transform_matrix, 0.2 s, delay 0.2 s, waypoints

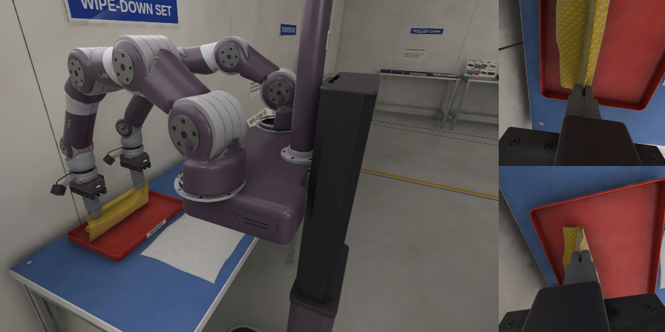R 531 -62 97, 1 0 -100, -100 3 -1, 2. L 531 124 95, 1 0 -100, -100 4 -1, 3. Base. Camera -183 567 608, 36 -82 -44, -91 -42 2
right matrix: -0.032 -0.999 0.005 0.531 -0.999 0.032 0.000 -0.062 0.000 -0.005 -1.000 0.097; gripper: 0.002
left matrix: -0.037 -0.999 0.014 0.531 -0.999 0.037 0.002 0.124 -0.003 -0.013 -1.000 0.095; gripper: 0.003
base: 0.000 0.000 0.000

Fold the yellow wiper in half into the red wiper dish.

right matrix: -0.041 -0.999 0.002 0.490 -0.999 0.041 0.005 -0.062 -0.005 -0.002 -1.000 0.060; gripper: 0.000
left matrix: -0.046 -0.999 0.009 0.490 -0.999 0.046 -0.001 0.123 0.001 -0.009 -1.000 0.057; gripper: 0.006
base: 0.000 0.001 0.000
